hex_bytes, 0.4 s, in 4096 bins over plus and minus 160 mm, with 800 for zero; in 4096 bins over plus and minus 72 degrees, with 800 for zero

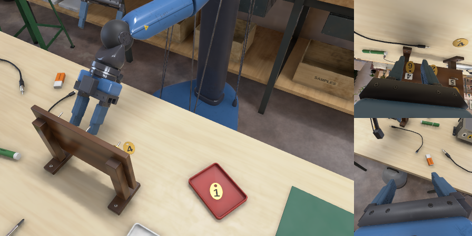R -238 463 757, -22 71 -67, -97 -24 7, 94. L -221 511 415, -37 66 -65, 87 0 -50, 44. Base. Camera 574, 0 76 65, 100 0 0

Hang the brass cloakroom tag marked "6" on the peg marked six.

8008008008008008000007D67D884C800800800872800800800
